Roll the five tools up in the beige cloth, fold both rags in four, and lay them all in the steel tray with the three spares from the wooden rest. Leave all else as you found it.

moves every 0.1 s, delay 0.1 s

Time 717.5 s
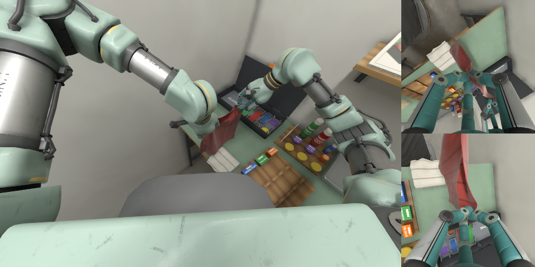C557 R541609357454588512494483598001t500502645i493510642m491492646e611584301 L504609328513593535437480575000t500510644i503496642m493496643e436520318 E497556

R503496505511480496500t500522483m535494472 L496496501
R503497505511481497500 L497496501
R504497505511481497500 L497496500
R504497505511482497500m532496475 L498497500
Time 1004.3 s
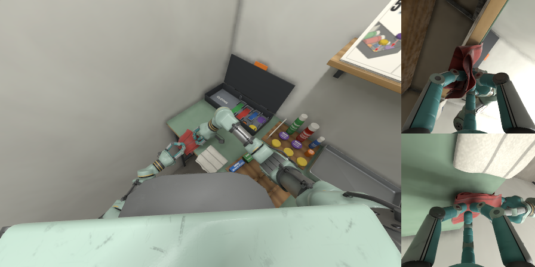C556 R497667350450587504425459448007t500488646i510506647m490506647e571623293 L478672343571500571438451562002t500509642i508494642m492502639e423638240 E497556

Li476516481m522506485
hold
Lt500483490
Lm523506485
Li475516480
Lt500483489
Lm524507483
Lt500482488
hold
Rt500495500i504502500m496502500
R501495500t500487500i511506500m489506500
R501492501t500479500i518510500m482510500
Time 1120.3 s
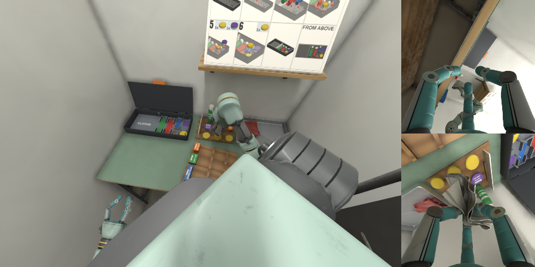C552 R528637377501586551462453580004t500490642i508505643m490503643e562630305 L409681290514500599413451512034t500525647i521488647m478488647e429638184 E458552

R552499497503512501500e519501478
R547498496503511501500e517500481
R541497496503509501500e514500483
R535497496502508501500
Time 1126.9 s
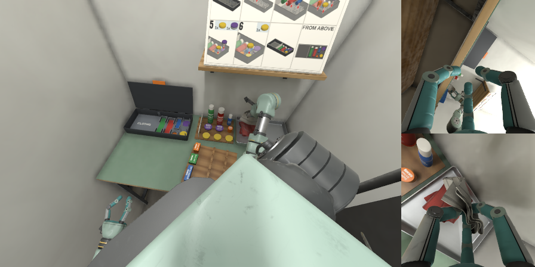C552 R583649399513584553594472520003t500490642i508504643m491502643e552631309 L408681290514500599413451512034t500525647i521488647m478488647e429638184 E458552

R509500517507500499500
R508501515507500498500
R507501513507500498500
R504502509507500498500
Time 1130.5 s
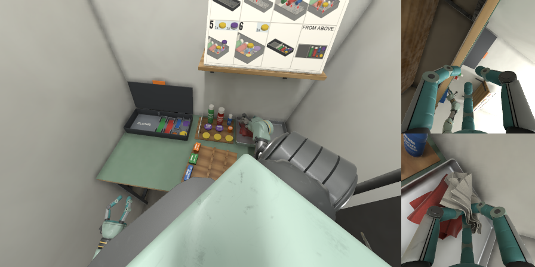C552 R584665396519564575592461510003t500490642i508504643m491502643e555638286 L408681290514500599413451512034t500525647i521488647m478488647e429638184 E458552

R498510487504500500500
R499509488503500499500
R498509489502500499500
R498508490502500499500
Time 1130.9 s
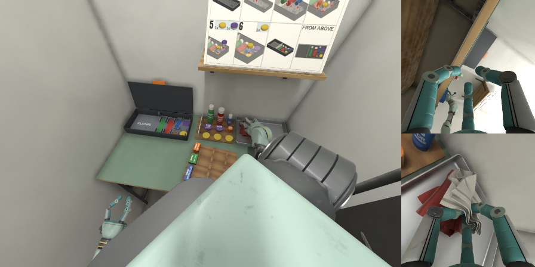C552 R584669393519561577591460509003t500490642i508504643m491502643e554639280 L408681290514500599413451512034t500525647i521488647m478488647e429638185 E458552

R498509491502500500500
R499508491502500500500
R499507492
R499506493502500500500
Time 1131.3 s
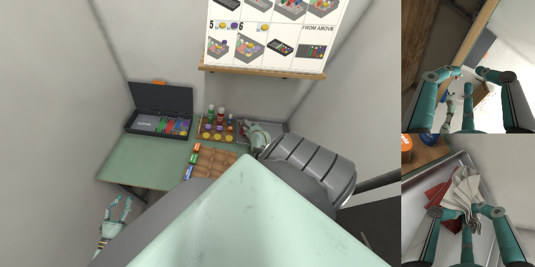C552 R583672390519559578591460508003t500490642i508504643m491502643e553640277 L408681290514500599413451512034t500525647i521488647m478488647e429638185 E458552

R499506494
R499506495
R500504496501500499500
hold
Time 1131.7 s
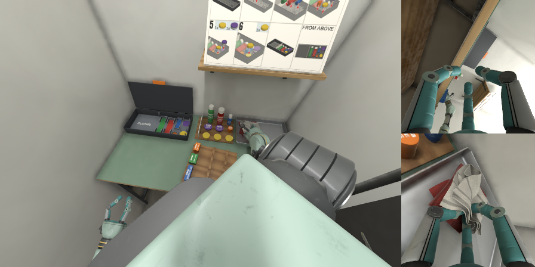C552 R583674388520558579591459507003t500490642i508504643m491502643e552640274 L408681290514500599413451512034t500525647i521488647m478488647e429638185 E458552

hold
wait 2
Rt500515491i477487482m523490483
Rt500505498i489494493m512497494
Rt500493503i504503502m497506502
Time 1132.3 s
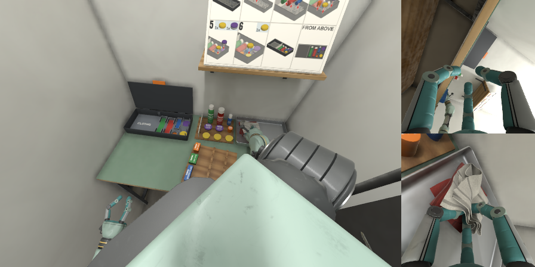C552 R583675388520557579591459507003t500490642i509504643m491502643e552640274 L408681290514500599413451512034t500525647i521488647m478488647e429638185 E458552

Rt500489504i509506504m491509504
Rt500489504i510507504m490510504
Rm491507503
Rt500498501i503502501m497502501
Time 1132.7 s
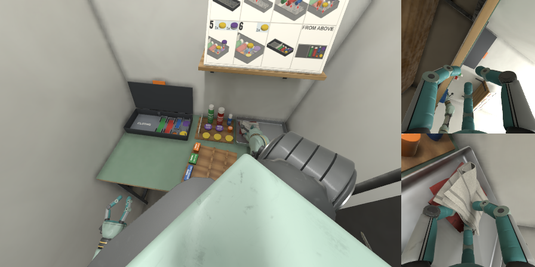C552 R583675388520557579591459507026t500479647i518511647m482511647e552640274 L408681290514500599413451512034t500525647i521488647m478488647e429638185 E458552

hold
Ri499499499
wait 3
R500498497
R499498494
R499498492
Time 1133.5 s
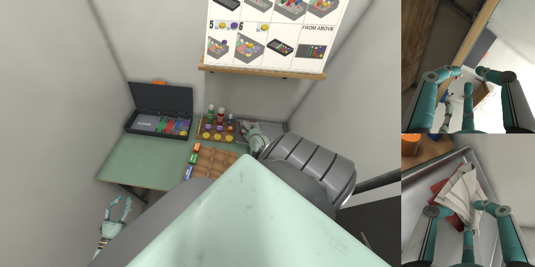C552 R583675388520557579591459507026t500479647i518510646m482511647e552640273 L408681290514500599413451512034t500525647i521488647m478488647e429638185 E458552

R499497490
R498496490
R498495490e503500490
R498495491e503500491
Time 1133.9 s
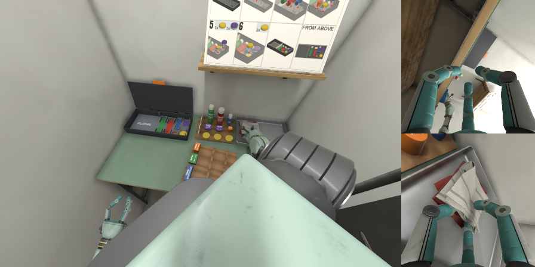C552 R582674385520558579591459507026t500479647i518510646m482511647e552641271 L408681290514500599413451512034t500525647i521488647m478488647e429638185 E458552

R499494491e502500491
R499494491499500501500e500500493
R499491491498500501500e499500495
R499489491496500501500
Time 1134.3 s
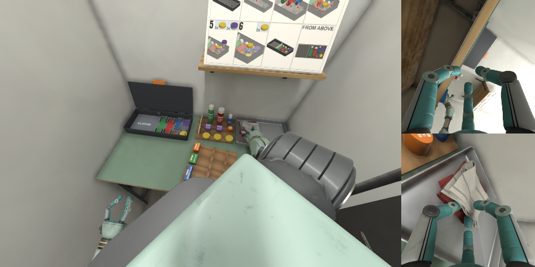C552 R581673383520558579591459507026t500479647i518510646m482511647e552640268 L408681290514500599413451512034t500525647i521488647m478488647e429638185 E458552

R499487491496500501500
R499486491495500501500
R499485493495500501500
R499484496494500501500
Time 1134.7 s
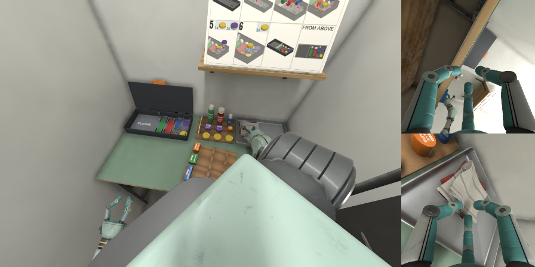C552 R581669380519562576591461509026t500479647i518510646m482511647e552640267 L408681290514500599413451512034t500525647i521488647m478488647e429638185 E458552

R500484499493500502500
R500484501492500502500
R501484502492500502500
R502484503491500502500
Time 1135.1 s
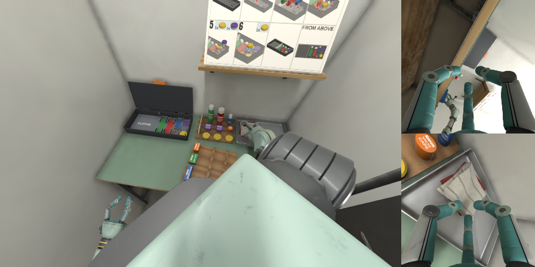C552 R581664379518568571592463512026t500479647i518510646m482511647e553640271 L408681290514500599413451512034t500525647i521488647m478488647e429638185 E458552

R502483504491500502500
R502483506491500502500
R502483508491500502500
R502485507493500502500
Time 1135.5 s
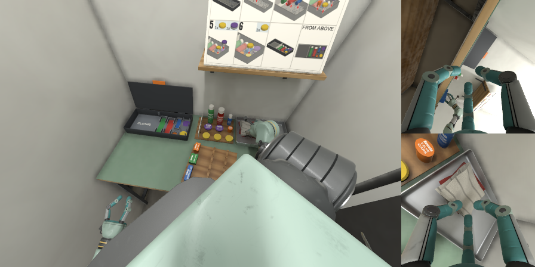C552 R581660381516575564593467516026t500479647i518510646m482511647e554640278 L408681290514500599413451512034t500525647i521488647m478488647e429638185 E458552

hold
hold
hold
hold
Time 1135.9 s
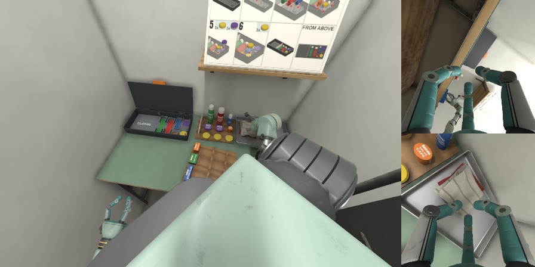C552 R582657382515579560594469517026t500479647i518510646m482511647e555638285 L408681290514500599413451512034t500525647i521488647m478488647e429638184 E458552

R500498499
hold
R502496500500500499500
R507492501500501497500e497499507
R516485503501502495500e492499513
R525478504501503492500e485498520
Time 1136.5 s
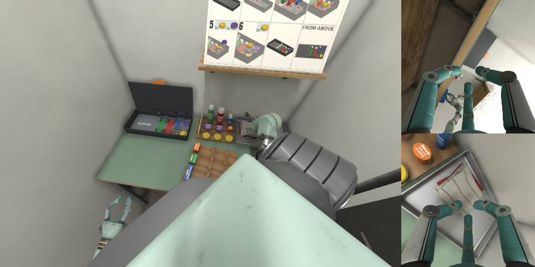C552 R582656383516579560593468517026t500479647i518510646m482511647e555638286 L408681290514500599413451512034t500525647i521488647m478488647e429638185 E458552

R534472502501505489500e479497527
R542469496499507488500e473495534
R547470488496509487500e468492539
R548474477493511489500e464488544
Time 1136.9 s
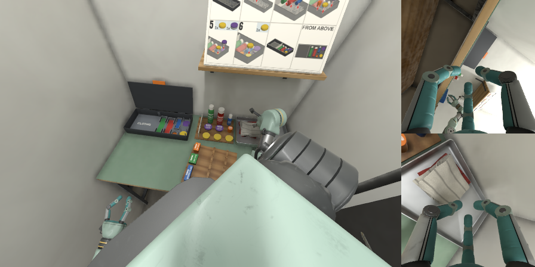C552 R592648384527576559590459513026t500479647i518510646m482511647e549637294 L408681290514500599413451512034t500525647i521488647m478488647e429638185 E458552

R544482466489512491500e461483546
R537493455484512495500e459479548
R525504445480510500500e458474549
R509515439477508506500e459470548
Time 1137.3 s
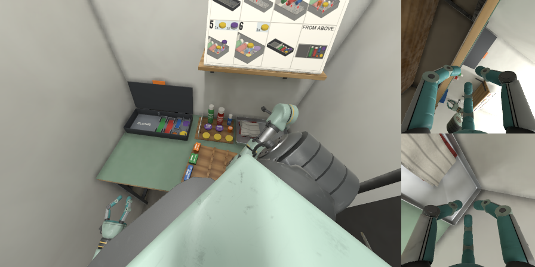C552 R609642372542579544586450507026t500479647i518510646m482511647e534631312 L408681290514500599413451512034t500525647i521488647m478488647e429638184 E458552

R492524437476506512500e461467545
R476528439476503517500e463465541
R463529443478500520500e467464537
R454527450480497522500e471465533
